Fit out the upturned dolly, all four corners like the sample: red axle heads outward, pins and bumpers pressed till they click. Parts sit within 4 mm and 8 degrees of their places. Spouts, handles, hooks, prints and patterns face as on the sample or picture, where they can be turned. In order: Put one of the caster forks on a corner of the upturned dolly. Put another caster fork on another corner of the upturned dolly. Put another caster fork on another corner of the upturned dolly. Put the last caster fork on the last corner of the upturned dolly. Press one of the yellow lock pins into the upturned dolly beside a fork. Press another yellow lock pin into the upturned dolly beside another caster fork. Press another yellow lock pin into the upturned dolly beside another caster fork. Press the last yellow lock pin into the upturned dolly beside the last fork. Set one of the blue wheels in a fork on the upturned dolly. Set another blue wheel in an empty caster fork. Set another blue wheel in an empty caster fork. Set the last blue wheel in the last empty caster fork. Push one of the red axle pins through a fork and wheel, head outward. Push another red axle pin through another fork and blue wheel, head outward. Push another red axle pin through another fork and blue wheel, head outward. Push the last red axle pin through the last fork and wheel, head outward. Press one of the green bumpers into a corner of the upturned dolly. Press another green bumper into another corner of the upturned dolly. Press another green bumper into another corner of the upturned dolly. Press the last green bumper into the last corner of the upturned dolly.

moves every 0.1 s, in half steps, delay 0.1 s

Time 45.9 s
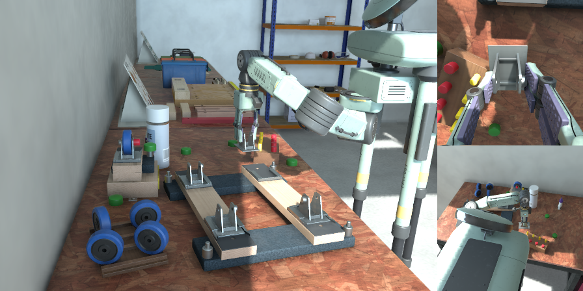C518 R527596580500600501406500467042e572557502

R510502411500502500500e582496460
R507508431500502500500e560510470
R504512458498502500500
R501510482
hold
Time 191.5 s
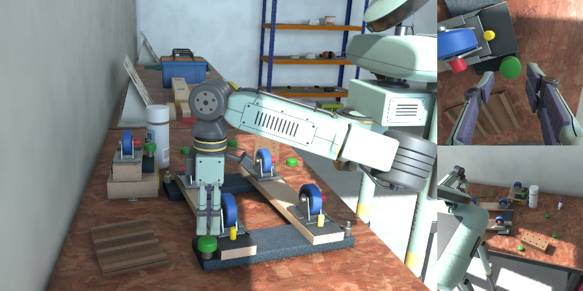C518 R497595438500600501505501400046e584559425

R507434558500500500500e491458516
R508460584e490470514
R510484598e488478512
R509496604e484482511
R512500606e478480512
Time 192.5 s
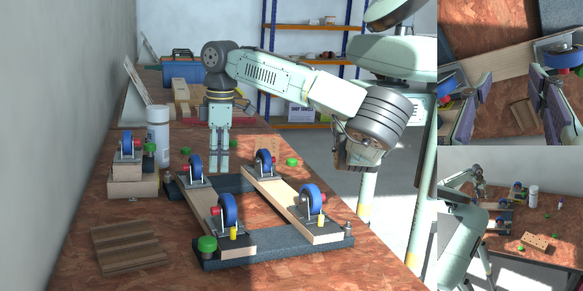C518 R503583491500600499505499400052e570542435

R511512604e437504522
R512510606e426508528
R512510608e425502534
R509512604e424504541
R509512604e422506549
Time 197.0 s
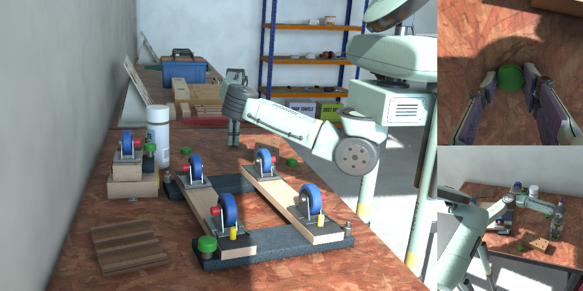C518 R518619645500600500504500400037e518562554

hold
hold
R500476498e504484499
R503452493500498500500e507468495
R511434470500494500500
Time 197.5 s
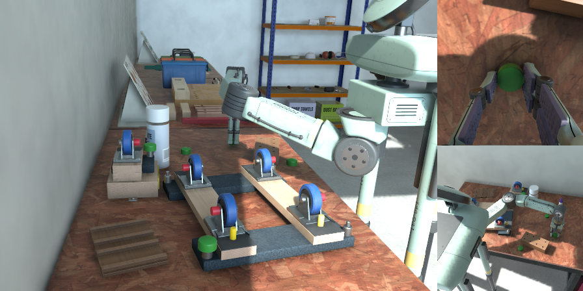C518 R518614644500600500504500400037e518559554

R520428441500490500500
R526436420500486500500
R530446409498484498500
R531456405498482498500e481482418
R533460402498482498500e482486416
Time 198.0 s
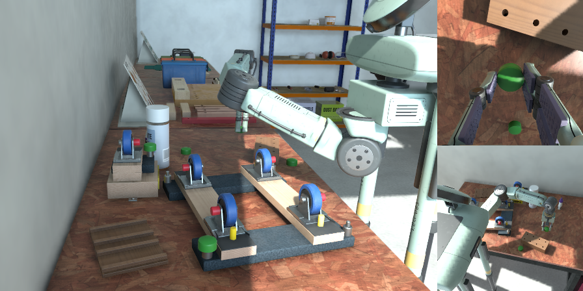C518 R525599626499600501516501401037e515550539

R532464398498482498500e490480412
R532466400498482498500e498476411
R534470400498482498500e500484413
R534470398498480498500e495508418
R533472396498480498500e497514417
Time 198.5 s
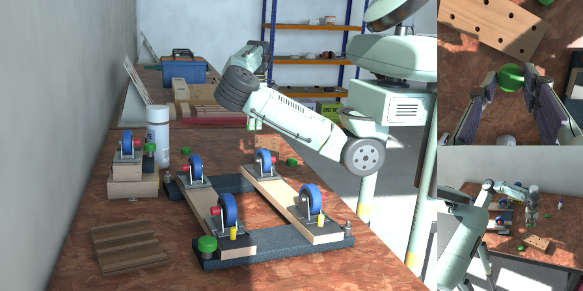C518 R534589598499600501533501405037e513545514

R532474398498482498500e506502413
R534478398498482498500e516494410
R535484396498480498500
R532504400498480498500e528498401
R528528413497484496500e530506409
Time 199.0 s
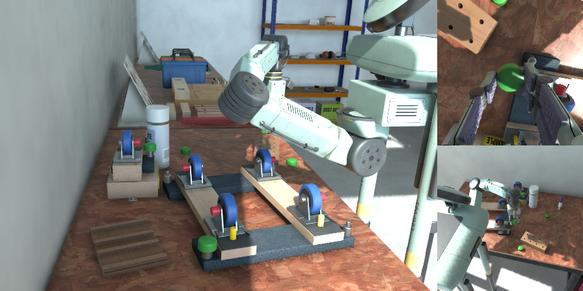C518 R543584570499600501549501413037e516546489

R519560448499490496500
R507584480500496498500
R501576496
R500552500
R500526500
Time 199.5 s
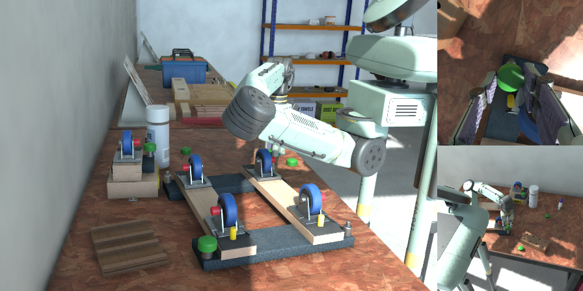C518 R546601560500600500554500416037e518551476

hold
hold
hold
R500506500
R502514500
R502516500
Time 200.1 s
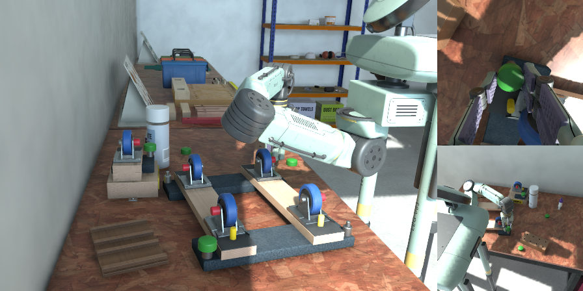C518 R546603560500600500554500416037e518553475

R500512500
R500514500
R500518500
R500518500
R500520500
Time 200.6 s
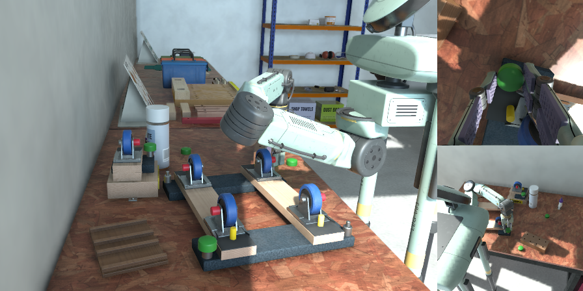C518 R546607560500600500554500416037e517554475

R500524500
R500526500
R498526500
hold
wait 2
R500512500
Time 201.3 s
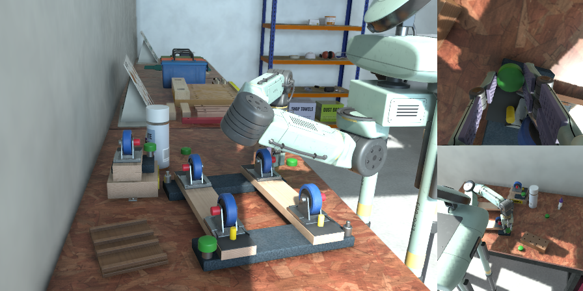C518 R546608560500600500554500416037e517555475

R500500500500500500510
R500498500
hold
hold
hold
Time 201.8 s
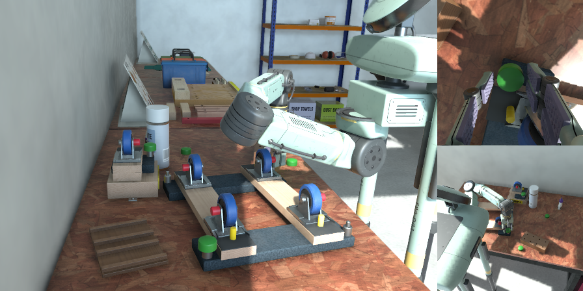C518 R546607560500600500554500416047e517555475

hold
R500476500
R500450500
R500422500
R503410506500502500505
R520438529498506500500
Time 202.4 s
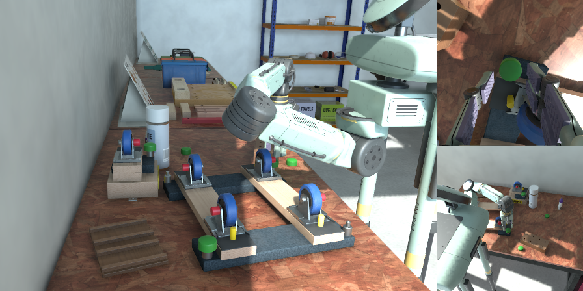C518 R546597560500600500554501416047e519551475

R537476556498512500500
R547516575500518500500
R552540582500520498500e465510615
R555550585500520498500e464522625
R552552582502518500500e483512613
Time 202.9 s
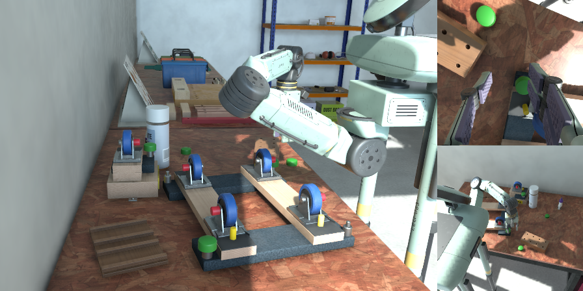C518 R556593576500600499544499410052e515544497

R551556576502518500500e486526610
R543558567502514500500e487546602
R529554545502510500500e491540569
R514544520
R505526503
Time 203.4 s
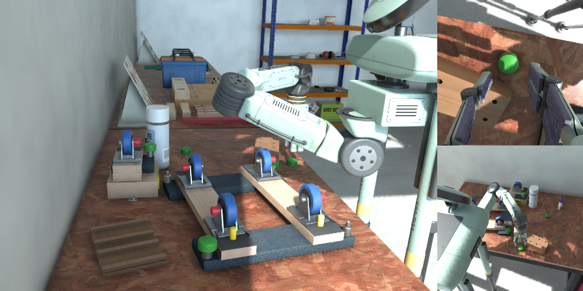C518 R568607594500600499530499405052e511551525

hold
hold
hold
R500518500
R500536500
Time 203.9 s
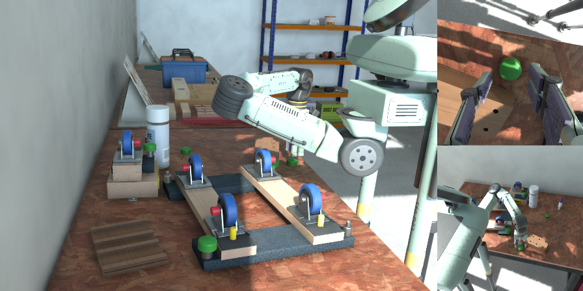C518 R568611595500600500530500405052e511553525

R500540500
R502532500
R502518500
R500506500
hold
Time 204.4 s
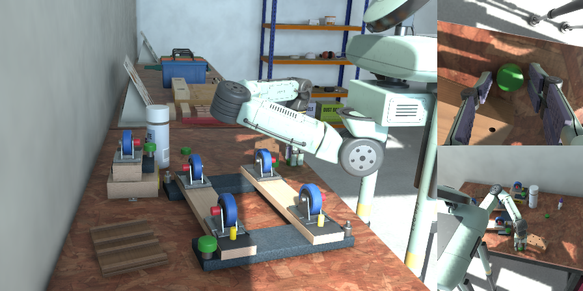C518 R569619595500600500530500405052e510556526

R498500500500500500476
R500500500
hold
hold
hold
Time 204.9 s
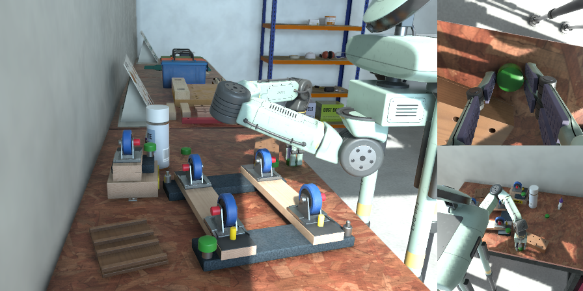C518 R569619595500600500530500405038e509557526

hold
hold
hold
R500478500
R498454500
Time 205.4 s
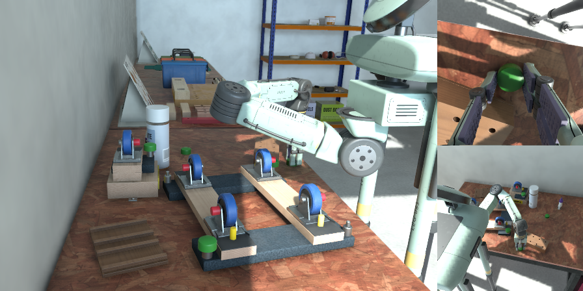C518 R569619595500600500530500405037e510556526

R489432494
R473422485
R447434469500500500500
R424458455
R411472448
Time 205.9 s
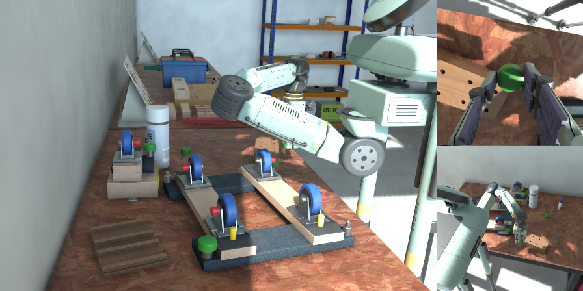C518 R562602591500600500530500405037e510552518

R411476448
R409478448e503518416
R411482448e515498416
R411482448e525482416
R408480446e524490422
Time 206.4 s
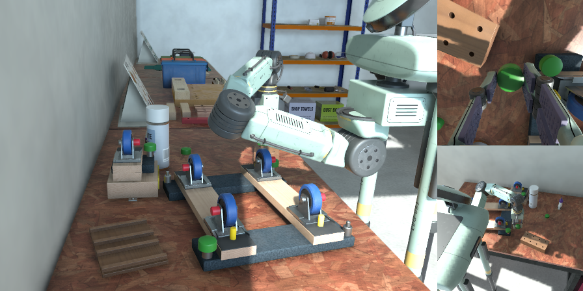C518 R538595577500600500530500405037e510557493

R406482446e529484429
R409484448e527488440
R409484448e520502454
R411484448e523494459
R406484446e528480462
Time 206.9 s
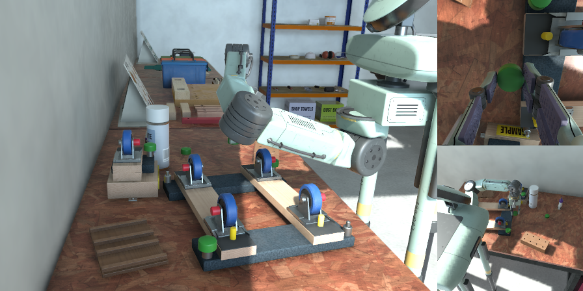C518 R513590562501600500530500405037e517555475

R411484448e518490474
R409486448e509504482
R406488446e504506489
R406490446498498502500
R409494448e504492497
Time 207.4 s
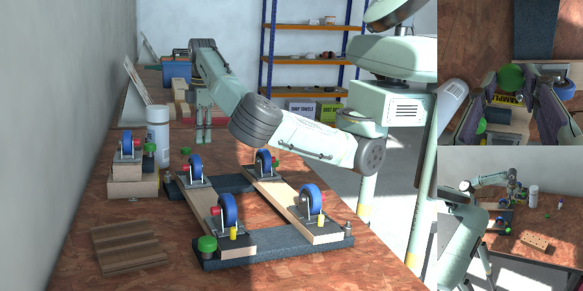C518 R485585545501600500530500405037e521554468

R411506450e508484499
R420522454e500498500
R450554473e495524493
R482580493e495538485
R498576502e495536487
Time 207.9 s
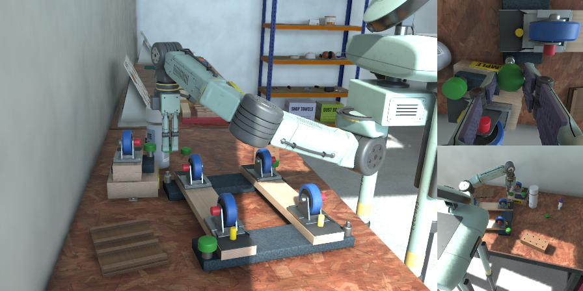C518 R466590534500600500531500405037e521554467

R501550504e497522493
R500524502
hold
hold
hold
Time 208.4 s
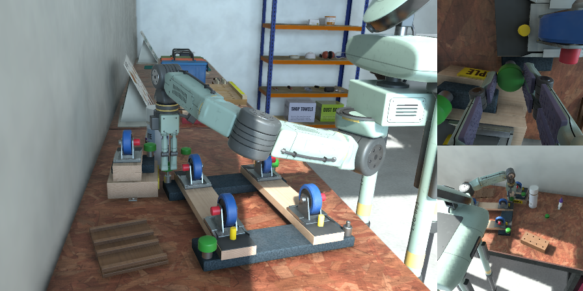C518 R466603534499600500531500405037e521560465

R500506500
R502514500500500498500
R502516500
R500512500
R500514500
R500518500
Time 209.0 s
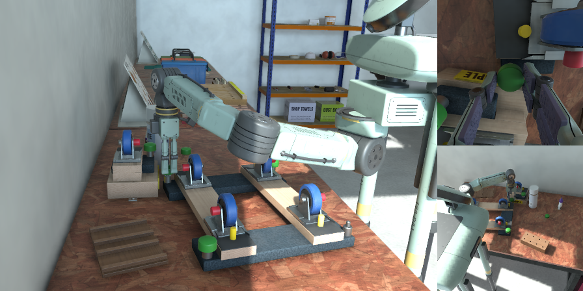C518 R466606534500600500531500405037e520562465

R500518500
R500518500
R500522500
R500526500
hold
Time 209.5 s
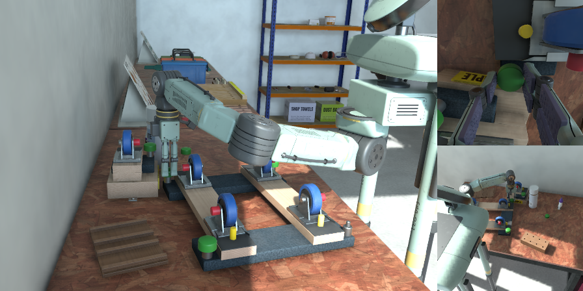C518 R466607534499600500531500405037e520563464

hold
hold
R498530500
R498534500
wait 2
R500516500
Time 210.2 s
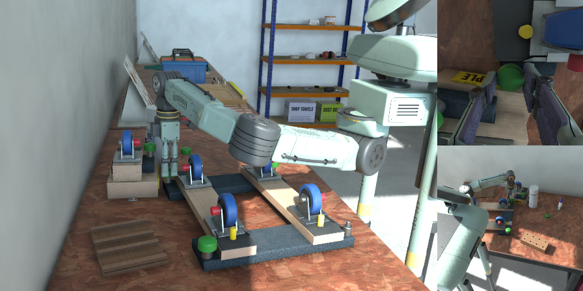C518 R466607534499600500531500405037e520563464

R500502500500500498510
R500500500
R500498500
hold
hold
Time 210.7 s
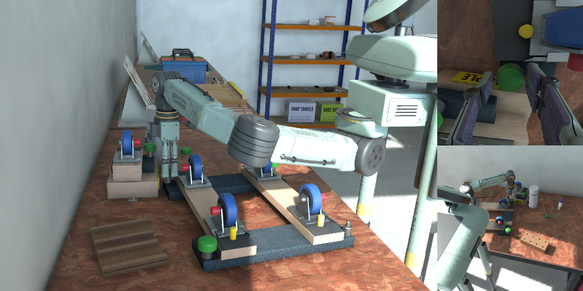C518 R466607534500600500531500405047e520563464

hold
R500484500e502488502
R500468500e503478506
R500448500e504470509
R500432500
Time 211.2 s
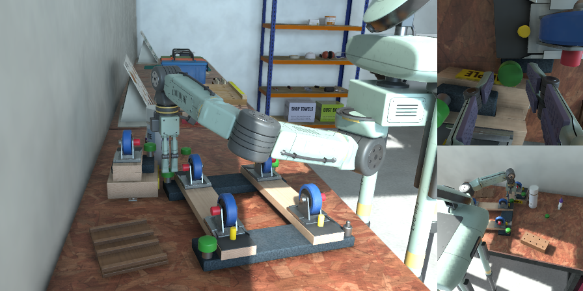C518 R466603534500600500531500405047e521561465

R500428500
R500436500
R500452500
R500468500
R500484500
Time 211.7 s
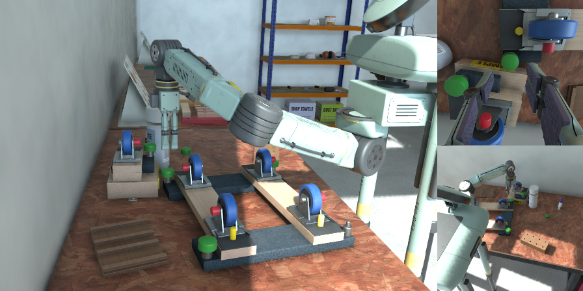C518 R466586534500600500531500405047e521553468

hold
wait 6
B499499500
B496495500
B492489500
R500500502 B489483500
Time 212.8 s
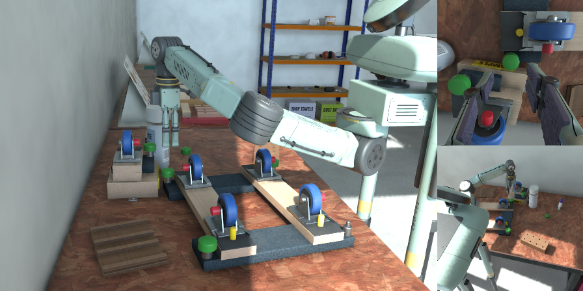C518 R467585535500600500531500405047e522552470

B485477500
B482473500
B480470500
B477466500
B476463499
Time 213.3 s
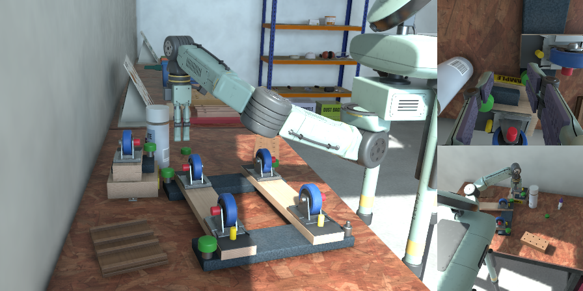C518 R474585551500600500531500405047e529552484

B474460499
B473460500
B473459500
B473459500
B474461500
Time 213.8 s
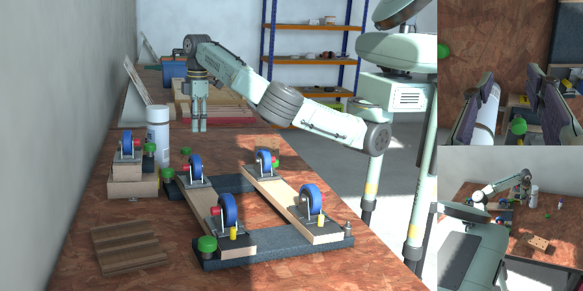C518 R486585575500600500531500405047e540552507

B475462500
B476464499
B479468499
B482473500
B484477500
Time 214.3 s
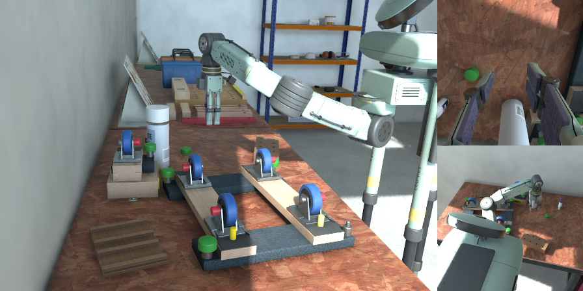C518 R497585597500600500530500405047e551552530

B488482500
B492487500
B495493500
hold
hold
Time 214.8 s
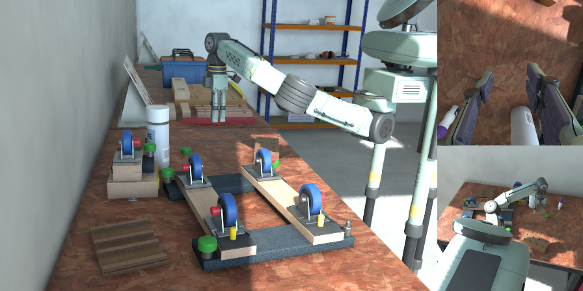C518 R501585605500600499530500405047e556552539

hold
hold
hold
hold
hold
R485506507500496500505
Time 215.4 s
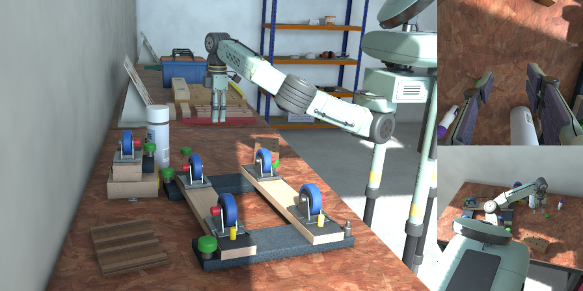C518 R501585605500600500530500405047e556552539

R468516516500492500500
R450536526500486500500
R438554530500484500500
R433564533500482502500
R431566533500482502500e471528552
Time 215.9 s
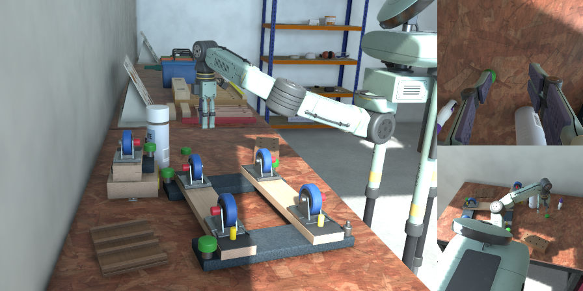C518 R487596611501600500542499409052e548558550

R437564532500484502500e473526554
R444558529500484502500e479528549
R459548520500488502500e484524536
R474536511500494502500
R489518504
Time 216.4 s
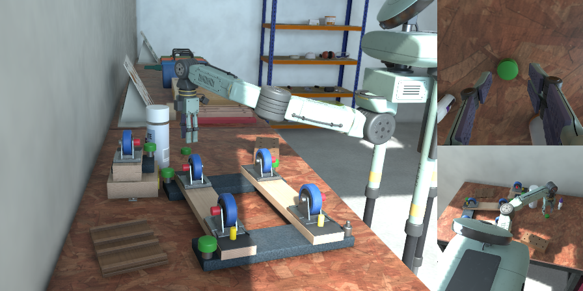C518 R474609617501600500553499415052e543564561

hold
R500500502
hold
R500504500
R500518500
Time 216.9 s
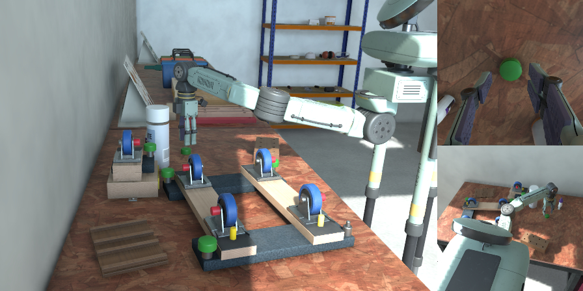C518 R474611618500600500553500415052e543565562

R500532500500498500500
R500538500
R502534500
R500520500
R500506500
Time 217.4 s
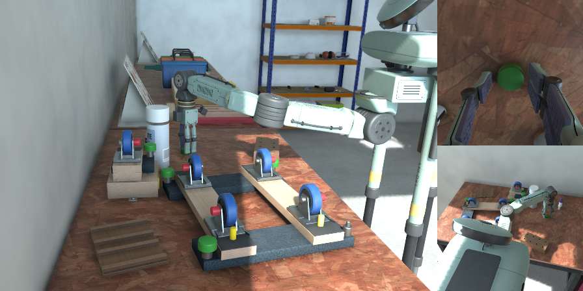C518 R474619618500600500554500416052e542569560

hold
R500500500500500500476
hold
hold
hold
hold
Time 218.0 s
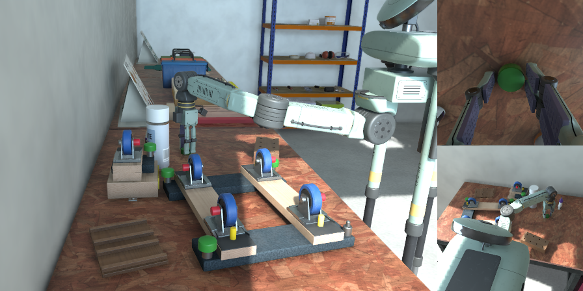C518 R474619618500600500554500416040e542570560

hold
hold
hold
hold
hold
R503478495
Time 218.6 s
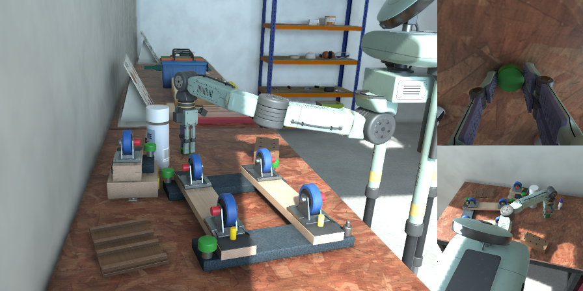C518 R474619618500600500554500416037e542570560

R508454488e508472490
R522438467e520464464
R538434444e527464440
R549440426e538470420
R554454421e541478417
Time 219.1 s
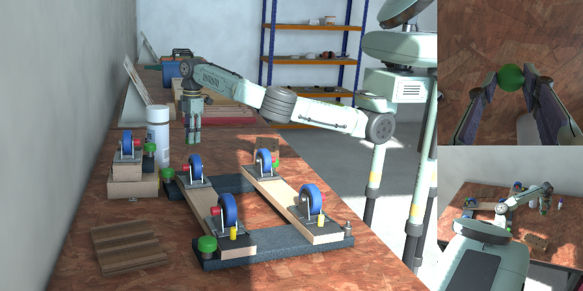C518 R481604607499600500554501416037e548561548

R557462414e547482416
R559466414e552486419
R561470411e558488420
R560472409e561492423
R560474409e568494426
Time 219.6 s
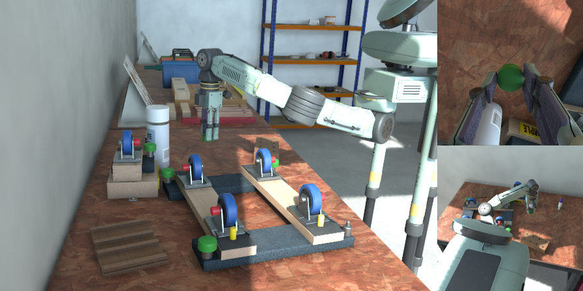C518 R496596585499600500554500416037e560558529

R561478411e571496432
R559480412e580482438
R560480409e587472445
R560480409e586482449
R560480409e583498452
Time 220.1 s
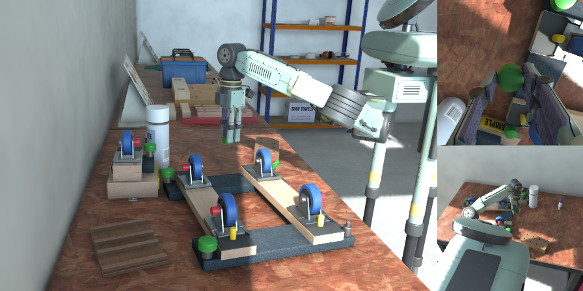C518 R513589561499600500554500416037e581554511

R559482412e578504459
R561484411e581502464
R562484407e594484472
R562484409e594484478
R560484409e582502481
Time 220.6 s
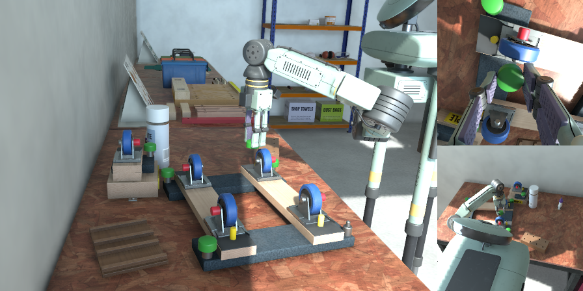C518 R529585536499600500554500416037e605552500

R559484412e584492490
R559486412e585480498
R560486409e577492498
R559488412e566510496
R559490412e566498504
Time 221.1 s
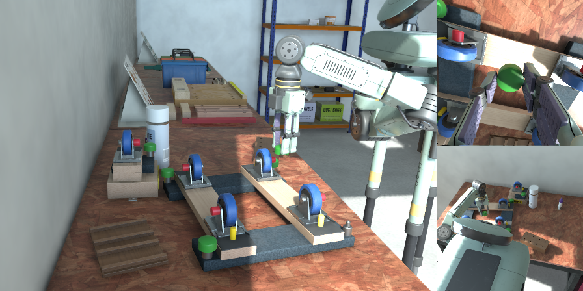C518 R546580511499600500554501416037e629550498

R560490409e567486512
R561492411e557494510
R560496409e550508505
R560500409e542508504
R561506411e543492514
